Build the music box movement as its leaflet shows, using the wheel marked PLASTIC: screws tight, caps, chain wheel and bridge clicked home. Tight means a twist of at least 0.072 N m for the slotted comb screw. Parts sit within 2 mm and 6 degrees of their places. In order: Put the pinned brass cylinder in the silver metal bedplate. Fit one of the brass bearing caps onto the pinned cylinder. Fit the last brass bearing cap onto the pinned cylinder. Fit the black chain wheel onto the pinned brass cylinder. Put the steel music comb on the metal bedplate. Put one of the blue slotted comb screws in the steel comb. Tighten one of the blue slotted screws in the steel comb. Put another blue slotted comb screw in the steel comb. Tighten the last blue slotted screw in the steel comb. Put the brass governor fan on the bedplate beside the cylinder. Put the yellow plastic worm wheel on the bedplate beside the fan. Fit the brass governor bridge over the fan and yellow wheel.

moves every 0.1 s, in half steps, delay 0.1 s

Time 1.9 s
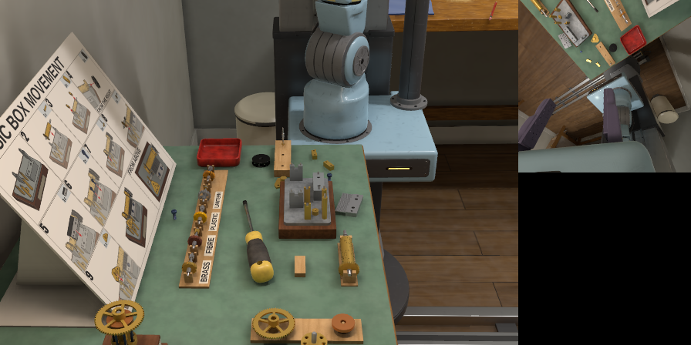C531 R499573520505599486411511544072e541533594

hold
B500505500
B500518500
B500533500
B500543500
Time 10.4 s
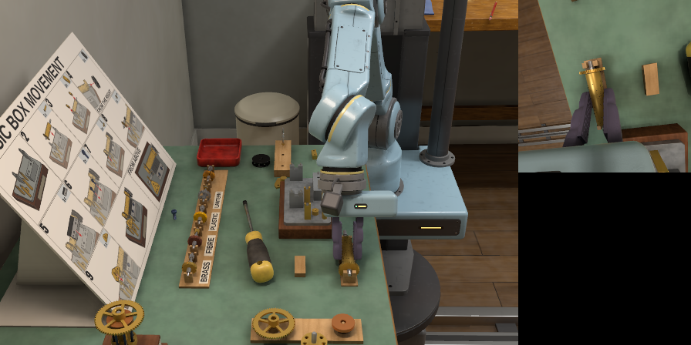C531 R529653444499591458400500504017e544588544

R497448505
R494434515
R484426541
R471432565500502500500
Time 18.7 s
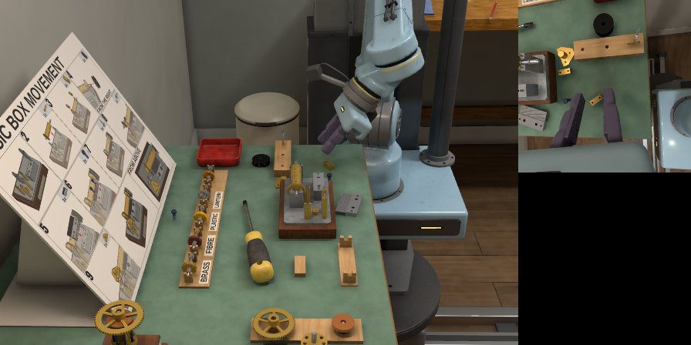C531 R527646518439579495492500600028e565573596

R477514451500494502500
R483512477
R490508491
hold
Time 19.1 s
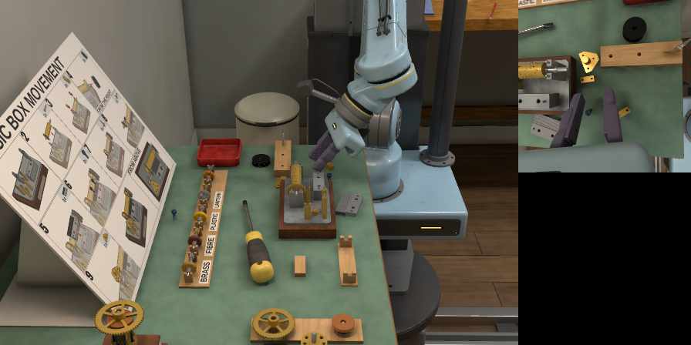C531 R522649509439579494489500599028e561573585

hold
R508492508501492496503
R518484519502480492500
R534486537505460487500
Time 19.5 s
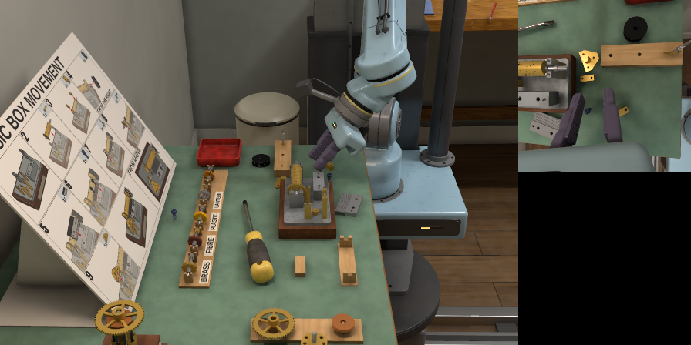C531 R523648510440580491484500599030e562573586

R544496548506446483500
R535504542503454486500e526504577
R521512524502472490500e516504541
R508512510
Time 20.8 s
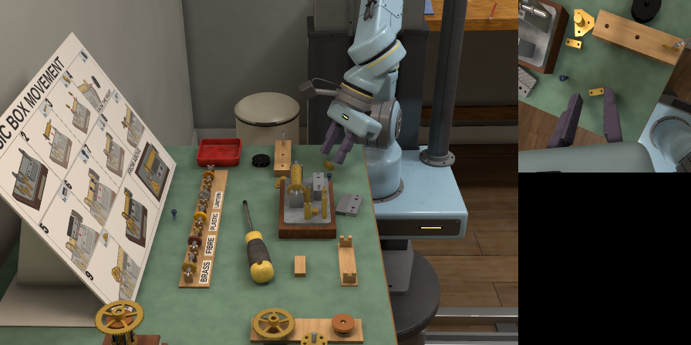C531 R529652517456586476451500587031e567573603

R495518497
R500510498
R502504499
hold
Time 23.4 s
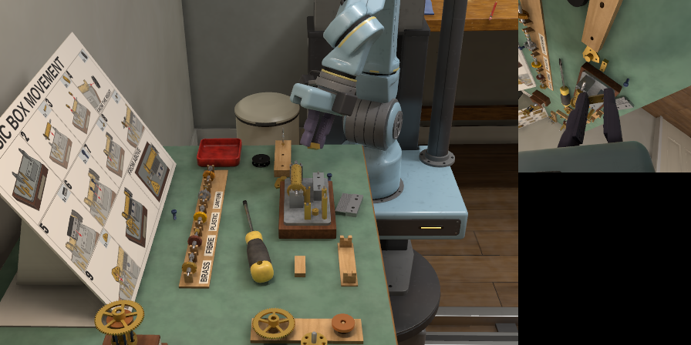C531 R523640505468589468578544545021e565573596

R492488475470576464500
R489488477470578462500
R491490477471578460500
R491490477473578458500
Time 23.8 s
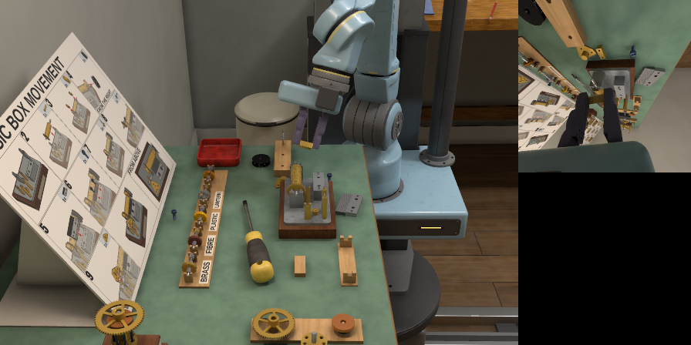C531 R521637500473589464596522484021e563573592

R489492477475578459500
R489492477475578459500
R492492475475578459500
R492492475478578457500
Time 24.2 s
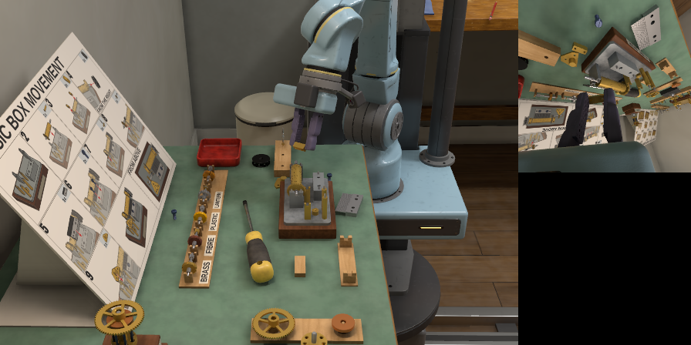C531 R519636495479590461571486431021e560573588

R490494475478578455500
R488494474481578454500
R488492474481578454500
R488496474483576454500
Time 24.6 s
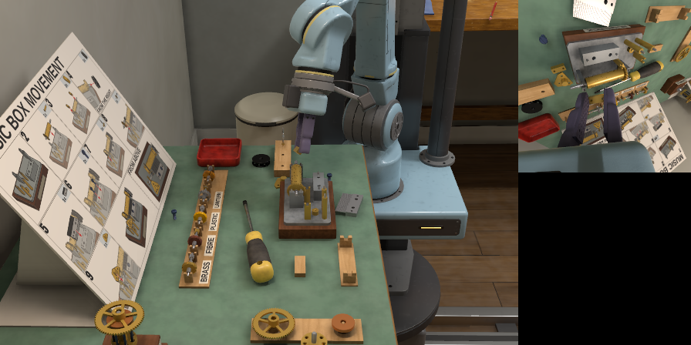C531 R517634489485589457511459410021e557574584

R490496473483576452500
R489498470485578451500
R487500470487578451500
R487502468487576451500
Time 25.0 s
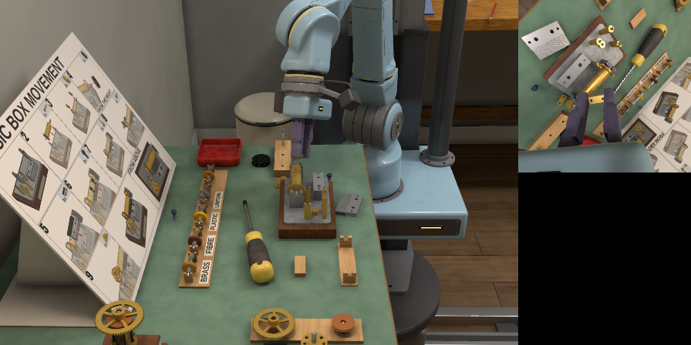C531 R515633483491589454446457428021e554575579

R488506466487576451500
R485514468489574452500
R487522470491568454500e478508474
R491524479495552464500
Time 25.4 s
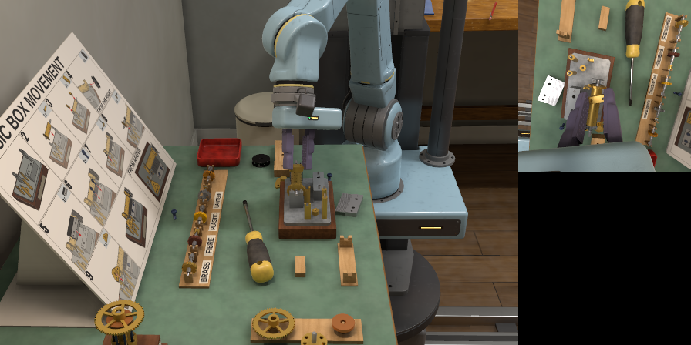C531 R512634476496587451405482475021e550576572

R496522491498534477500
R500512498497518489500
R500504500
R500500500500500500500
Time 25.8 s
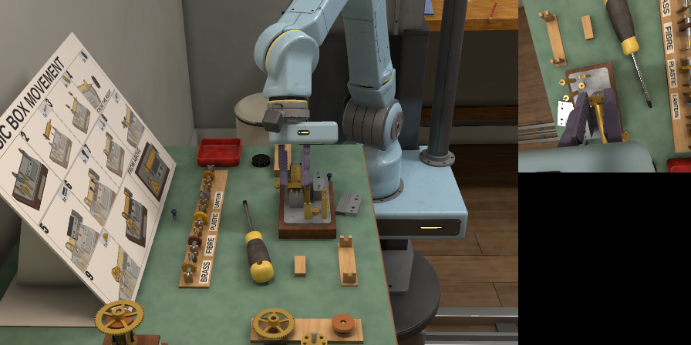C531 R511639473499586449400501504021e548577569

hold
hold
R502502500
R504504499
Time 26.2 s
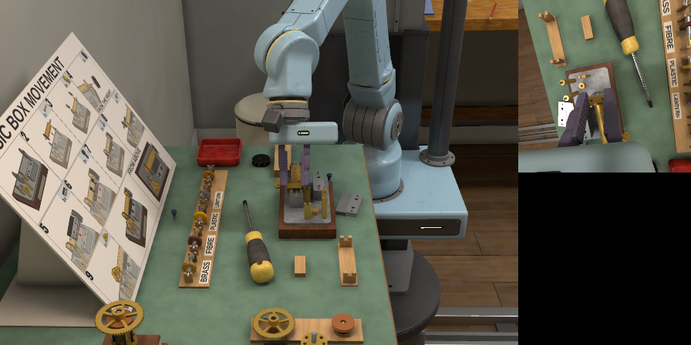C531 R511639473499586449400501504021e548577569

R504506499
R500506500
R500506500
R500508500
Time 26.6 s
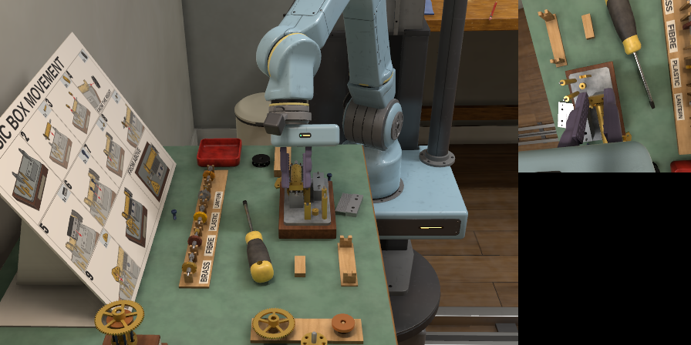C531 R511640473499586449400501504021e548577569

R500510498
R500512498
R499514498
R499518496
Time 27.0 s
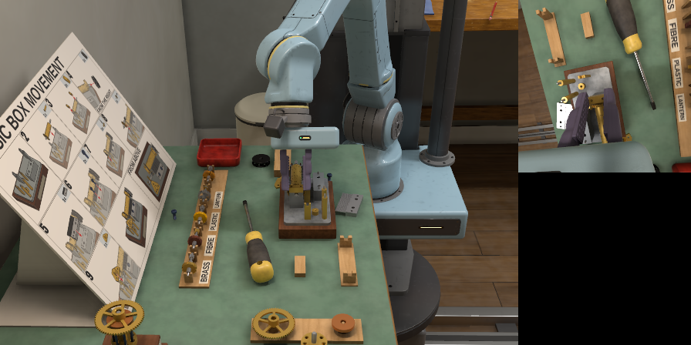C531 R512641473499586449400501504021e547577569

hold
hold
R499510498
R500504498
R500502498
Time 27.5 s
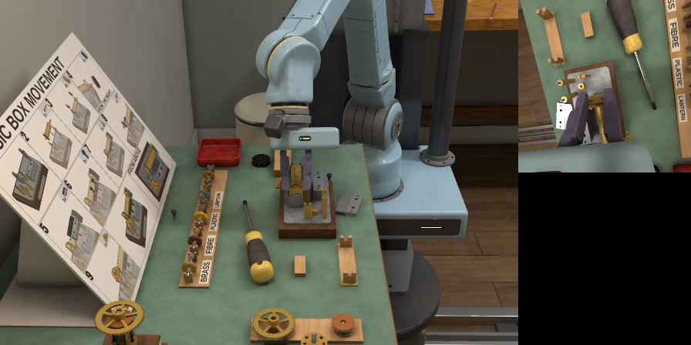C531 R512641473499586449400501504021e547577569

hold
hold
R498502500500500500515
R498502500500500500505
hold
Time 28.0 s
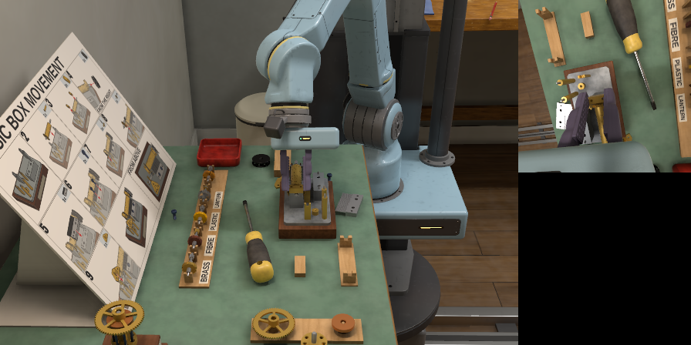C531 R512641473499586449400501504021e547577569

hold
R500494500
R498484500
R500474510
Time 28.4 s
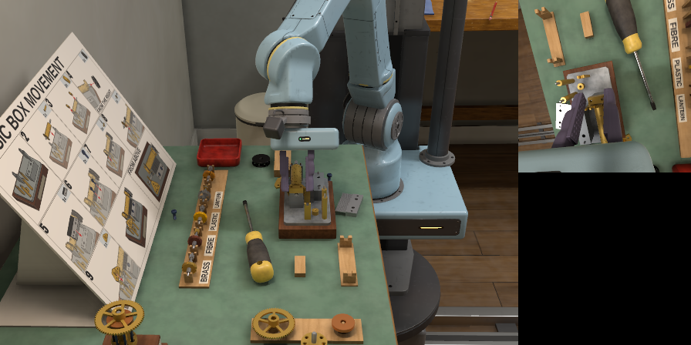C531 R511641473499586449400501504026e547577569

R501466529498498501500
R504468557496496501488
R510482585494494500500
R512498600490492500500
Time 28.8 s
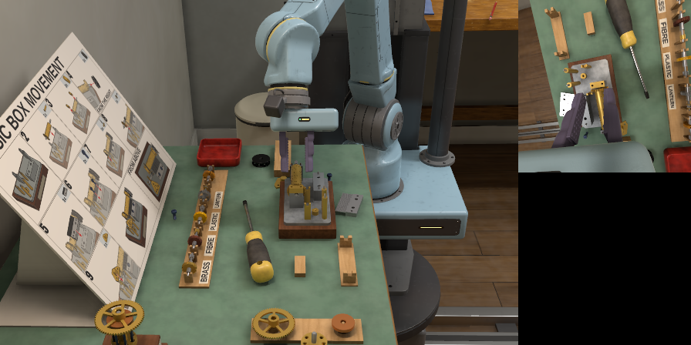C531 R512635479499585448400501503025e551575576

R512516602490490500500
R511538589490492500500
R512556569492494500500
R510560542496494501500
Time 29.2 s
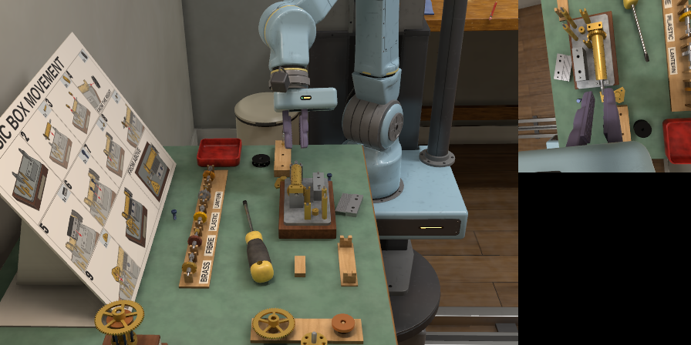C531 R514638500503581441400501496014e560573592

R504548516498496501500
R502528500
hold
hold
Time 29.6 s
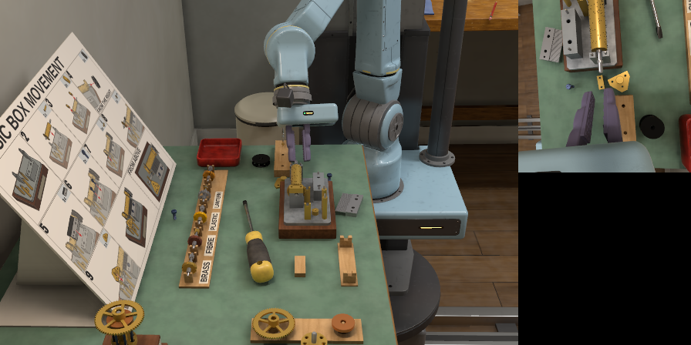C531 R515648505504579439400500494014e561573593

R500500500
hold
R499502496
R500506490
R502514484
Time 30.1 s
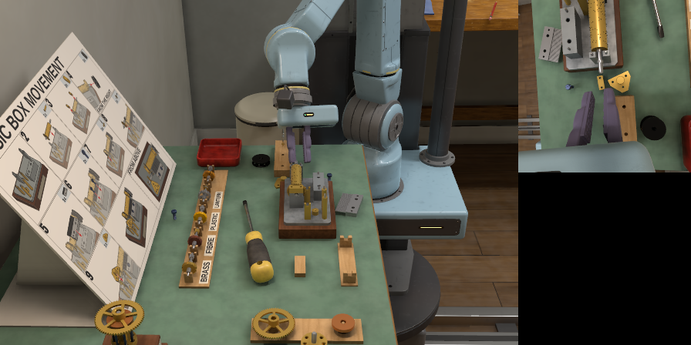C531 R515648505504579439400500494014e560573593

R501520478500498500500
R501524478
R501520488
R502512499
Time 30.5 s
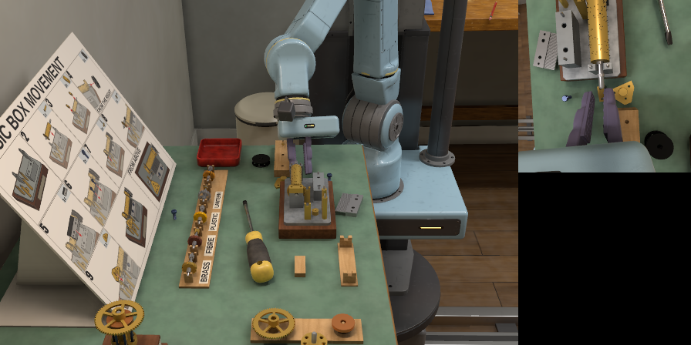C531 R516652500504579439400500493014e557573588

R502506500
R502502500
hold
hold
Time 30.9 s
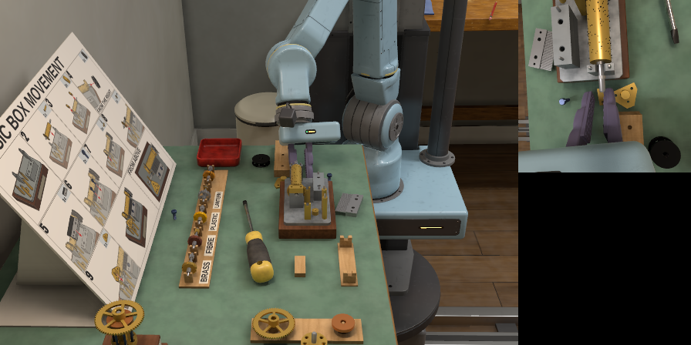C531 R516654500504579439400500493014e557573588

R500500500500500500486
hold
hold
hold
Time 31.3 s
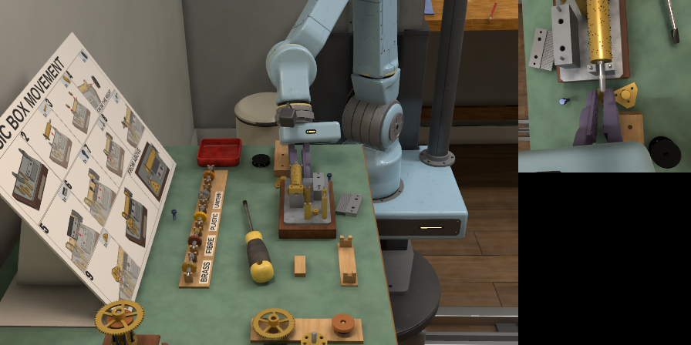C531 R516654500504579439400500493009e557573588

hold
hold
R503484505
R508468510
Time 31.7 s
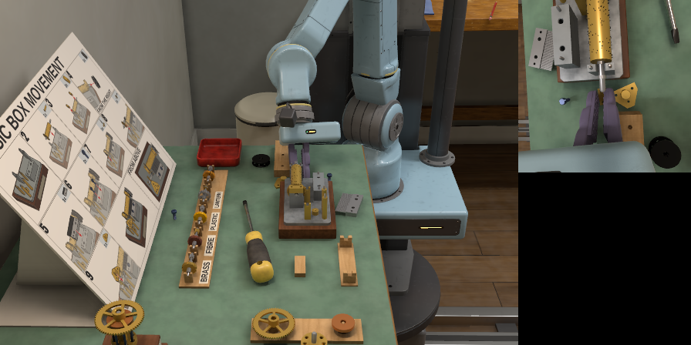C531 R516654500504579439400500493008e557573588

R510454517
R512444519500498500500
R509446515500490508500
R505454505503480521500
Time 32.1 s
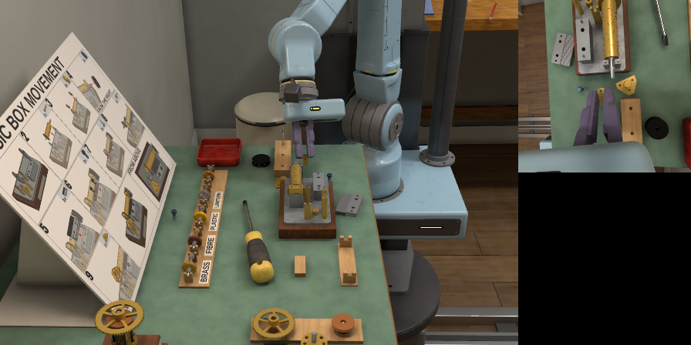C531 R519643504505579439400499491008e562573594

R500470498509460539500
R498482493513440555500
R496490491514432559500
R498492491516430560500
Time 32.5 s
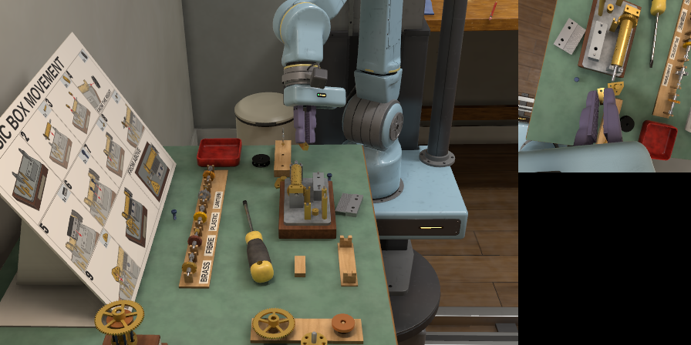C531 R518637504498583444415470457008e564573597

R496492493520428559500
R496494493521430557500
R498496493523428555500
R498494493526426552500
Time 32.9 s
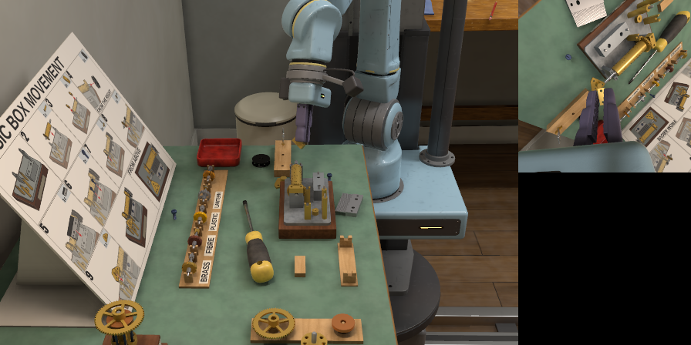C531 R518636502488588453469452418008e563573595

R496494493529426550500
R496496493529426549500
R498498493532426545500
R498496493534426544500
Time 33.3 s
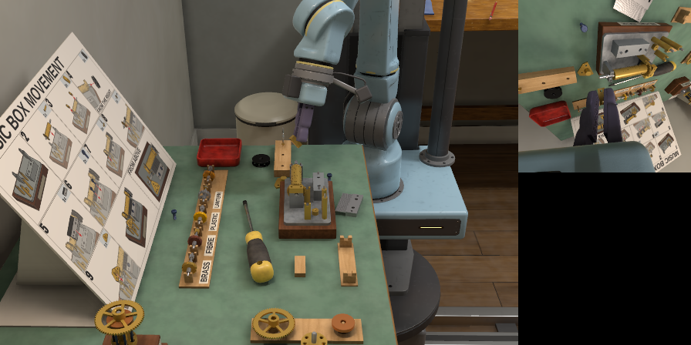C531 R517635501478590463536472411008e562573593

R498496493535424542500
R498496493537424540500
R495498495540426539500
R498498493543424535500
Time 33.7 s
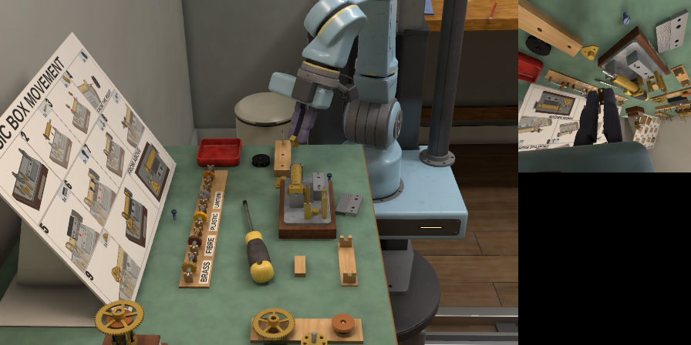C531 R516634499468591473582512444008e560573589

R498498493545424534500
R496500493546426532500
R496500493549426529500
R496500493551426527500
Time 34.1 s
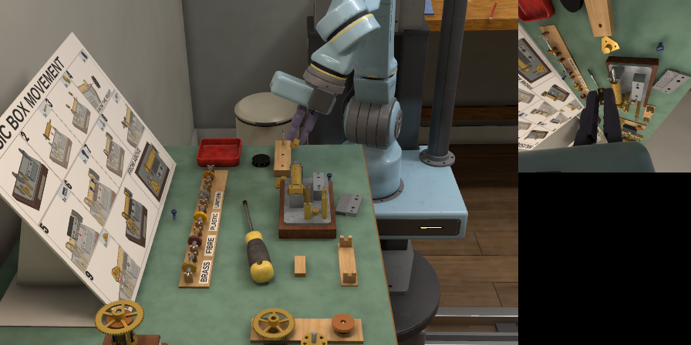C531 R515634498459589482590543505008e559573584

R498502491553426526500
R498504493554428524500
R498508493557428520500
R497508495559428519500
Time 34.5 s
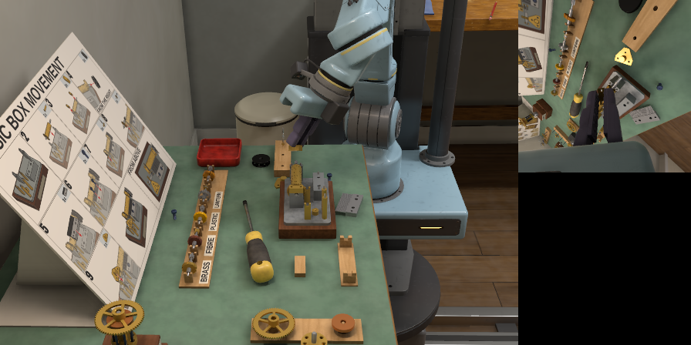C531 R515634496449586492560542568008e558574579

R497510495560432517500
R499512498556438514500
R498512500545452509500
R498508500530470505500
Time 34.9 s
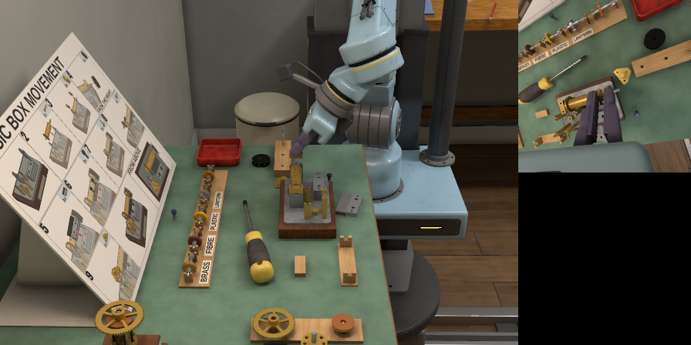C531 R514637495441581501514509599008e557575573

R500504500514484501500
hold
R500500502500500500500
hold
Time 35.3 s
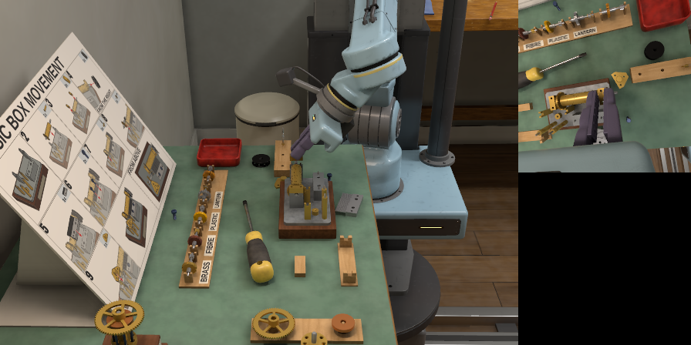C531 R514637496440580503504500600008e557576572

hold
R500504500
R500508500499502498500
R502510500
R500508502500500500500
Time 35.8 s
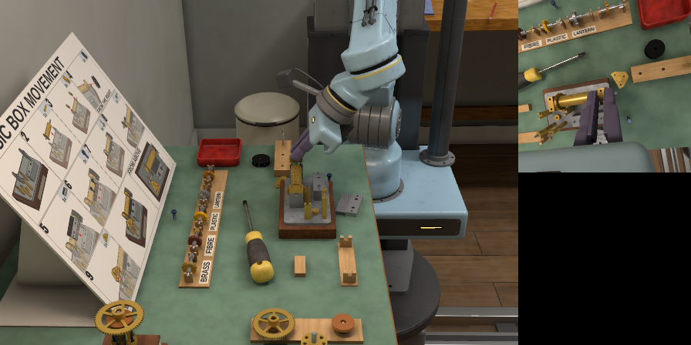C531 R514639496440580503505500600008e556576572

R500506500
R500506500
R500510500
R498514500
